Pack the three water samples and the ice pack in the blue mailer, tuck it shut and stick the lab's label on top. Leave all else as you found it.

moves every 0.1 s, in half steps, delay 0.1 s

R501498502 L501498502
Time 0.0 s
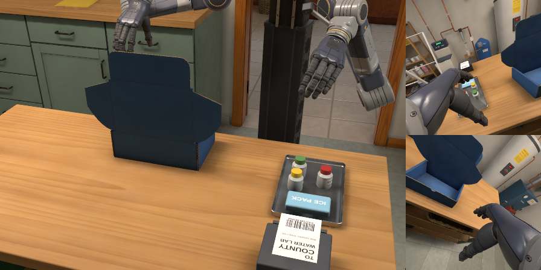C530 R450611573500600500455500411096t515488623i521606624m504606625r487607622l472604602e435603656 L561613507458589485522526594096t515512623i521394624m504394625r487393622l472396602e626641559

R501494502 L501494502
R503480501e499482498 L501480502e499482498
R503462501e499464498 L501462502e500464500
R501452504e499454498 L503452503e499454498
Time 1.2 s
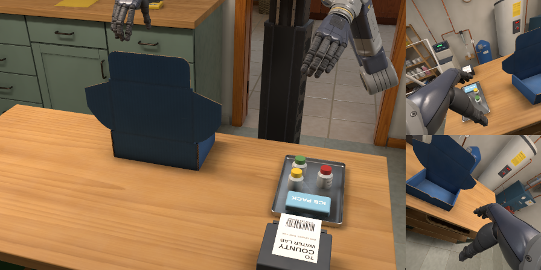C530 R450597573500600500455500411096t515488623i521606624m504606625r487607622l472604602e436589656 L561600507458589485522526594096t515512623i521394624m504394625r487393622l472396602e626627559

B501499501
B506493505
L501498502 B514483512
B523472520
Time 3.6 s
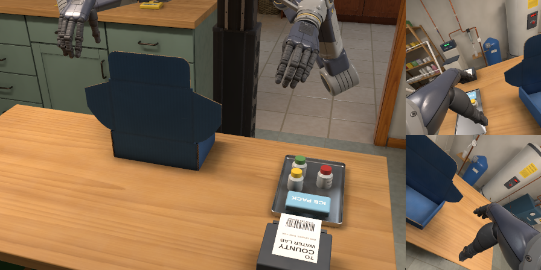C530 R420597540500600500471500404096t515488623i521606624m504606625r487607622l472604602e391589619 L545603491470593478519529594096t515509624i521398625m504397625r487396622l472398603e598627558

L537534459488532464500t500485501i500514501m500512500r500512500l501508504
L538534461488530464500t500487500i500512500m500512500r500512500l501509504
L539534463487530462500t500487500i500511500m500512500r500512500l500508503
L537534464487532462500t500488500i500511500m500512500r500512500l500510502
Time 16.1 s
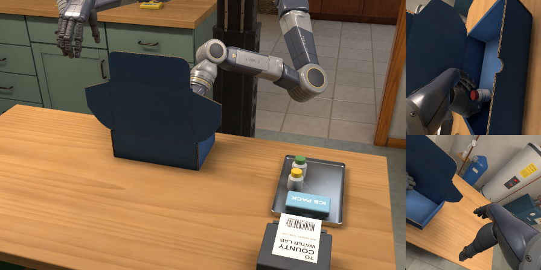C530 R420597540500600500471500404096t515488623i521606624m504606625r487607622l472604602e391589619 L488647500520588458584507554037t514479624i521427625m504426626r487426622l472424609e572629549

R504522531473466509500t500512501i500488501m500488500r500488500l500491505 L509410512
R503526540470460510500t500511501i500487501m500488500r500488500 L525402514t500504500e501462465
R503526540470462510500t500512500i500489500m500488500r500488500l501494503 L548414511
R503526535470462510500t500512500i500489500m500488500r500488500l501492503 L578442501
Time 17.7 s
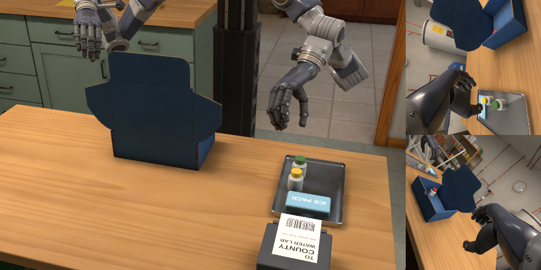C530 R420609553499588453532456416058t515511624i521583625m504584625r488584622l473586609e416629652 L553628480509589454594507532046t515484624i521423626m504422626r487422622l472420609e606626564

L515566494
L504542500
hold
hold
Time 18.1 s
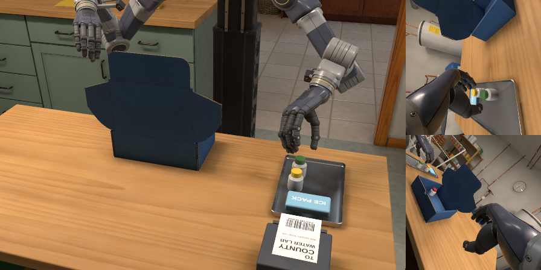C530 R420609553499589453532456416058t515511624i521583625m504584625r488584622l473586609e416629652 L556639478509588454595506531046t515484624i521423626m504422626r487422622l472420609e604630568

hold
hold
hold
R501498504 L499498503
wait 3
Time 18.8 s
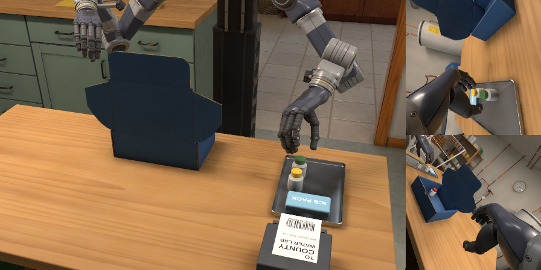C530 R421609553499589453532456416058t515511624i521583625m504584625r488584622l473586609e416629652 L556639478509588454595506531046t515484624i521423626m504422626r487422622l472420609e604630568

L501514502t500491500i500509500m500509500r500509500l500509500
L501530502t500487500i500512500m500513500r500512500l500512500
L501534502t500488500i500513500m500513499r500513500l500512500
L500530500t500489500i500506500m500506499r500506500l500505500
L501520502t500497500i500505500m500505500r500506500l500505500
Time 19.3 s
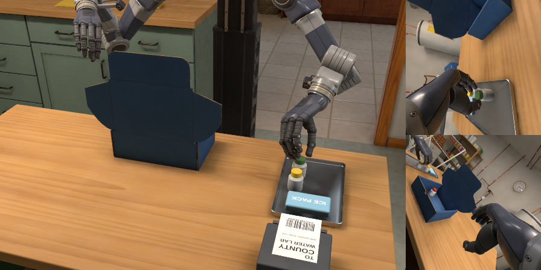C530 R421609553499589453532456416058t515511624i521583625m504584625r488584622l473586609e416629652 L556645478509588454595506531022t515472624i521435626m504435625r487435622l472432609e602633571

Lt500501500i500502500m500501500r500505500l500506500
Lt501496498i500505498m500502499r500506499l500506500
Lt502490497i500506498m500503498
Lt502486496i499507498
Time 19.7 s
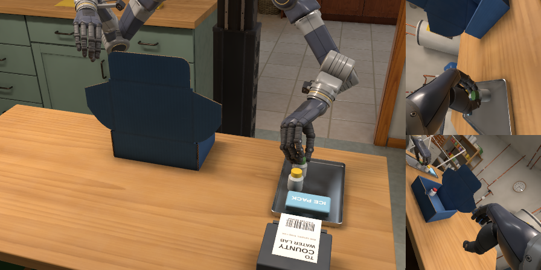C530 R420609553499589453532456416058t515511624i521583625m504584625r488584622l473586609e416629652 L556646478509588454595506531019t514472624i521438625m504436625r487441622l472439609e602633572

Lt502489497i499505498
Lt501492498i499505499r500501500l500501500
hold
L498492501
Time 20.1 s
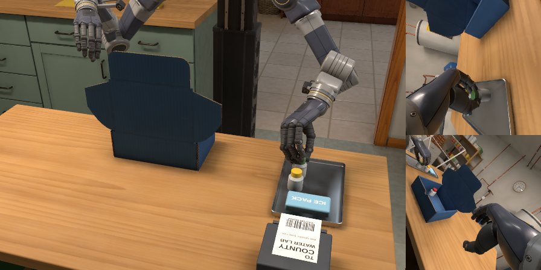C530 R421609553499589453532456416058t515511624i521583625m504584625r488584622l473586609e416629652 L556646478509588454595506531018t515470624i521437625m503436625r487442621l472440609e602633572

L499454503i500506498
L494416507
L476406516498498501500e519462460
L453420528500494500500
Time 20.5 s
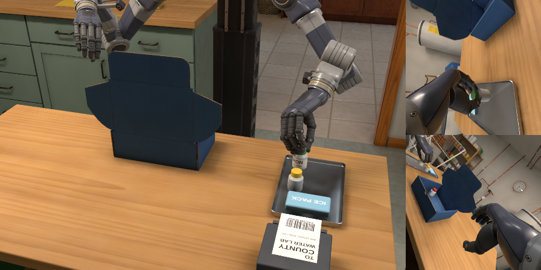C530 R421609553499589453532456416058t515511624i521583625m504584625r488584622l473586609e416629652 L555634479509588454595506531018t515470624i521437625m503436625r487443621l472440609e605628566

L434446539500486500500
L418470548500482500500
L411486553500482500500
L411492553500482500500t501490497i500507498m501504499
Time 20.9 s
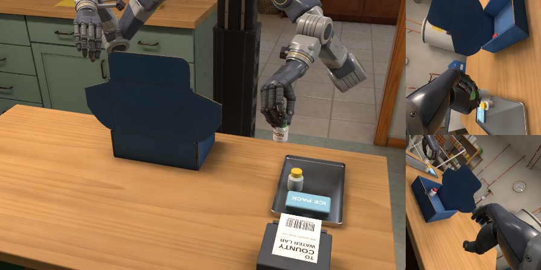C530 R421609553499589453532456416058t515511624i521583625m504584625r488584622l473586609e416629652 L539624488514588455591506541018t515470624i521437625m503436625r487443621l472440609e600626559

L411494551501480502500t501488497i500508498e454494460
L410494549501482502500e447488454
L408494545498488501500t501487497i499509498m500505499l501501500e440486453
L408496544m500506498r500501500
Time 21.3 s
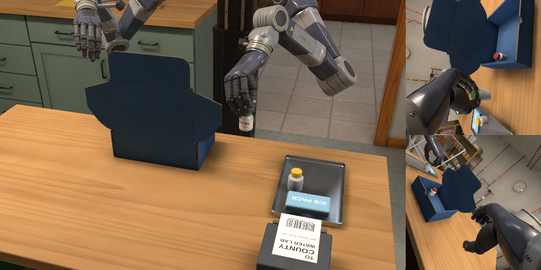C530 R420609553499589453532456416058t515511624i521583625m504584625r488584622l473586609e416629652 L519623499520588458585506553018t515470624i522437626m504436625r487443621l472440609e588624550

L407498542
L406498540
L406498540
L413498535e427476473
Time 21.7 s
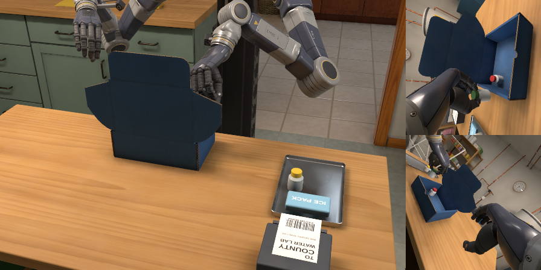C530 R420609553499589453532456416058t515511624i521583625m504584625r488584622l473586609e416629652 L498623508520588457584507554017t515470624i521438626m504437625r487444621l473441609e571621542

L449498523
L486498508
R505498502
hold
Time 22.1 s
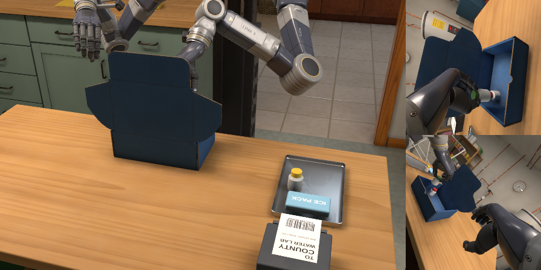C530 R420609553499588453532456416058t515511624i521583625m504584625r488584622l473586609e416629652 L488623512521588457584506554017t515470624i521438626m504437625r487444621l473441609e566618540

hold
hold
L503500501
hold
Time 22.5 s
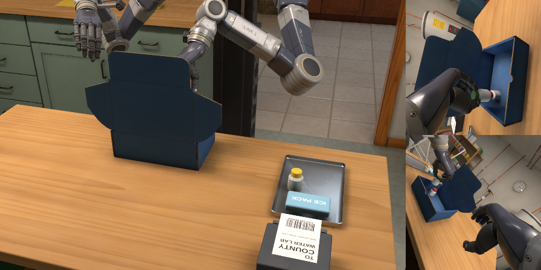C530 R420609553499588453532456416058t515511624i521583625m504584625r488584622l473586609e416629652 L488623511520588457584507554017t515470624i521438626m504437625r487444621l473441609e566619540

hold
hold
L501542497
L500584494
L501596491
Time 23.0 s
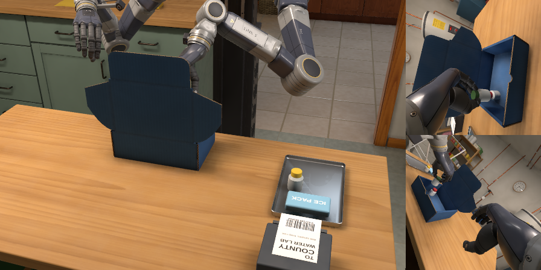C530 R420609553499588453532456416058t515511624i521583625m504584625r488584622l473586609e416629652 L488629511520588458584506554017t515470624i521438626m504437625r487444621l473441609e568624544

L501588491e523536536
L500562496e516522524
L503532501e508512514
L501512504
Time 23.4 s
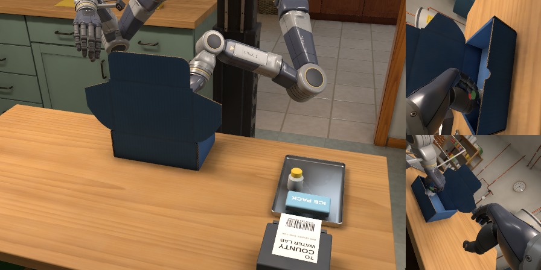C530 R420609553499589453532456416058t515511624i521583625m504584625r488584622l473586609e416629652 L487646509520588457584507554017t515470624i521438626m504437625r487444621l473441609e572629550

hold
hold
hold
Lt500494499i500504499m500503499
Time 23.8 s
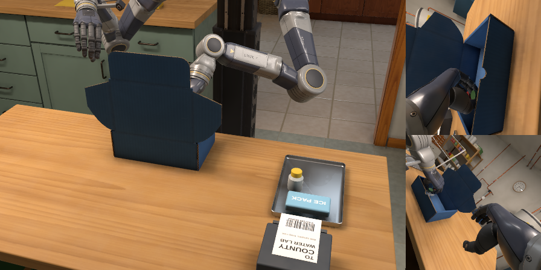C530 R420609553499588453532456416058t515511624i521583625m504584625r488584622l473586609e416629652 L487647509520588457584507554017t515470624i521438626m504437625r487444621l473441609e572630550

L503500501t501500500i500500501m500501500
Lt500501500i500498500m500498500r500498500l500498500
Lt500502500i500497500m500497500r500497500l500497500
Lt500503499i500496499m500496499r500495500l500495500
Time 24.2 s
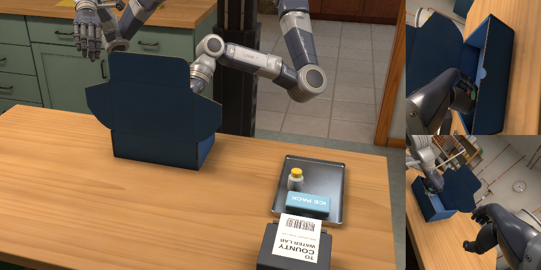C530 R420609553499588453532456416058t515511624i521583625m504584625r488584622l473586609e416629652 L487647509520588457584507554021t514472624i521436626m504435626r487443621l473440609e572630550

Lt500508500i500491500m500493500r500490500l499488500
Li500491500m500493500r500489500l499487500
Lt501505500r500488500l500489500
Li500498499
